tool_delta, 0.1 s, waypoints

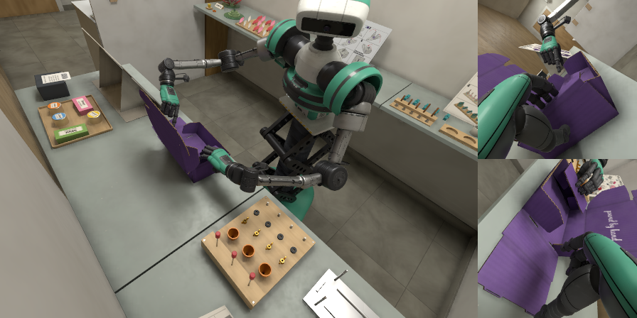R -244 698 867, -29 90 -33, 59 -10 -80, 72, tips 15 -12 123, 15 106 124, 6 43 74, -10 40 66, -21 39 59. L -28 699 615, -44 83 34, 46 54 -70, 52, tips 15 -26 123, 20 -94 124, 2 -92 125, -13 -85 121, -27 -82 110. Base. Camera 1574, 8 73 68, 99 -11 0

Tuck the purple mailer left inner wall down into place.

R498509494487525531499t500500500i500499500m500500500r500500500l500500500 L503507510497502500485t500500501i500509501m501510500r500500500l500500500 B500500500
